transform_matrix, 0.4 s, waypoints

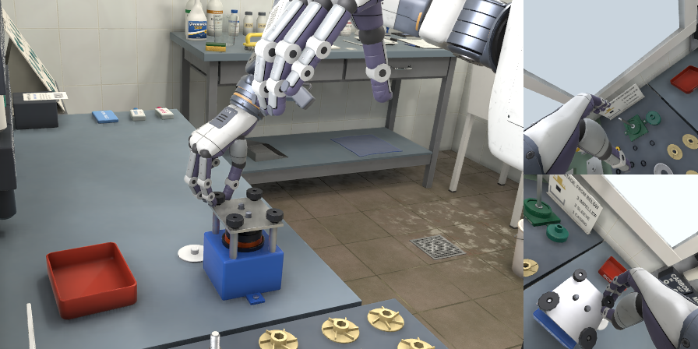R 546 -224 138, 0 0 -100, 98 20 1, 15, tips 16 31 124, 24 61 125, 5 61 125, -10 43 56, -22 42 51. L 573 116 390, 0 0 -100, -100 0 0, 96, tips 15 12 123, 21 -106 124, 4 -106 125, -13 -107 122, -28 -104 102. Base. Camera 819 528 505, -39 -84 -38, -92 39 6
right matrix: -0.199 0.980 0.005 0.546 0.980 0.199 0.003 -0.224 0.002 0.005 -1.000 0.138; gripper: 0.015; thumb: 0.016 0.031 0.124; index: 0.024 0.061 0.125; middle: 0.005 0.061 0.125; ring: -0.010 0.043 0.056; little: -0.022 0.042 0.051
left matrix: 0.000 -1.000 -0.001 0.573 -1.000 0.000 -0.001 0.116 0.001 0.001 -1.000 0.390; gripper: 0.096; thumb: 0.015 0.012 0.123; index: 0.021 -0.106 0.124; middle: 0.004 -0.106 0.125; ring: -0.013 -0.107 0.122; little: -0.028 -0.104 0.102
base: 0.000 0.000 0.000

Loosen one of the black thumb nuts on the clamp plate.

right matrix: 0.099 0.995 -0.001 0.546 0.995 -0.099 -0.001 -0.224 -0.001 -0.001 -1.000 0.139; gripper: 0.025; thumb: 0.016 0.025 0.124; index: 0.024 0.067 0.126; middle: 0.005 0.067 0.126
left matrix: 0.000 -1.000 0.000 0.572 -1.000 0.000 -0.001 0.116 0.001 0.000 -1.000 0.390
